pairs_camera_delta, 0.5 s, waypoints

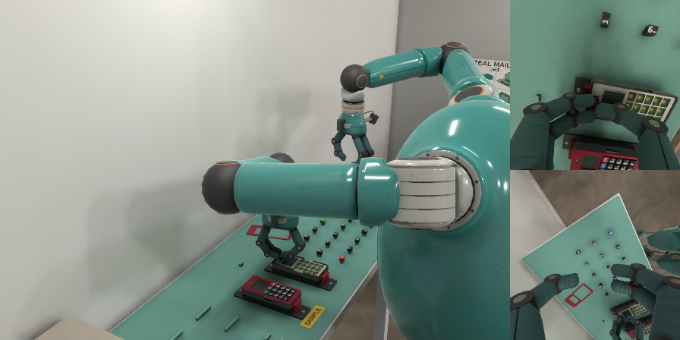R 258 -17 1492, 2 92 38, 52 32 -79, 40, tips 0 -29 129, 12 28 130, -12 28 130. L 62 213 1335, 2 92 38, 92 13 -37, 0, tips 0 10 129, 12 -9 131, -12 -6 130. Base. Camera 1555, -2 -92 -39

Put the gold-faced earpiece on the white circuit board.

R: position x=+0 y=+0 z=+0 grip=+1 thumb thumb_x=+0 thumb_y=+0 thumb_z=+0 index index_x=+0 index_y=+0 index_z=+0 middle middle_x=+0 middle_y=+0 middle_z=+0 | L: position x=+0 y=+4 z=+2 rotation rx=+0.0 ry=-0.4 rz=-0.2 thumb thumb_x=+0 thumb_y=-2 thumb_z=-1 index index_x=+0 index_y=+2 index_z=-1 middle middle_x=+0 middle_y=+1 middle_z=+0
